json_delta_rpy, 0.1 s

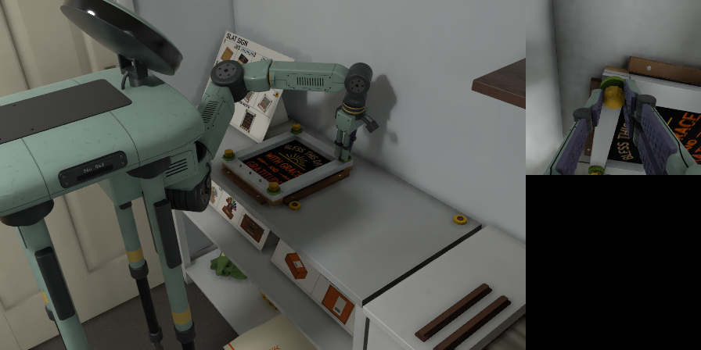R 744 -35 69, 2 17 -99, -98 -17 -5, 25. Base. Camera -187 -972 848, 46 70 -55, 81 -58 -5

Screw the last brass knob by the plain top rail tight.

{"arm": {"grip": 0.30}}
